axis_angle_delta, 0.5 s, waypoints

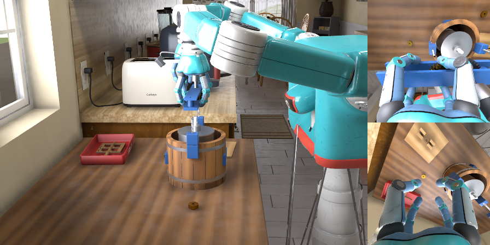R 450 -219 266, 0 0 -100, 24 97 0, 44, tips 0 -28 123, 29 0 123, 0 29 123, -29 0 123. L 431 71 268, 0 -3 -100, 62 -79 2, 47, tips 0 30 122, 30 0 121, 0 -29 122, -29 0 122. Base. Camera 428 1207 534, 3 -96 -28, -100 -2 -3

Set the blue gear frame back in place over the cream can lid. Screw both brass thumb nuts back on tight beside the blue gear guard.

right position: 0.6 -5.5 0.0; rotation: -0.02 0.05 1.00 8.5; gripper: 4.4; thumb: 0.0 0.0 0.0; index: 0.0 0.0 0.0; middle: 0.0 0.0 0.0; ring: 0.0 0.0 0.0
left position: -0.3 -8.2 -2.6; rotation: -0.08 0.09 0.99 0.5; gripper: 3.2; thumb: 0.1 -3.0 -1.4; index: -4.3 -0.1 -3.0; middle: 0.6 4.3 -3.0; ring: 3.9 -0.1 -2.7
base: 0.0 0.0 0.0
